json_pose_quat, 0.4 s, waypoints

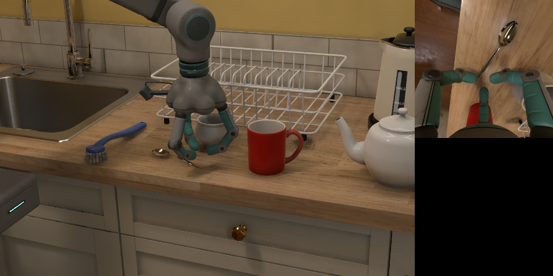R 469 353 935, 1 3 -100, 23 97 3, 30, tips 0 -27 161, 20 12 161, -20 12 161. Camera 1008 -841 1505, -37 85 -38, 92 39 -3
{"arm": {"position": [0.469, 0.353, 0.935], "rotation": [0.002, 0.118, 0.993, 0.016], "gripper": 0.030, "thumb": [0.000, -0.027, 0.161], "index": [0.020, 0.012, 0.161], "middle": [-0.020, 0.012, 0.161]}}

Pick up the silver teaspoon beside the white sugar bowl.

{"arm": {"position": [0.470, 0.353, 0.930], "rotation": [0.003, 0.118, 0.993, 0.018], "gripper": 0.021, "thumb": [0.000, -0.021, 0.159], "index": [0.016, 0.010, 0.158], "middle": [-0.016, 0.009, 0.158]}}
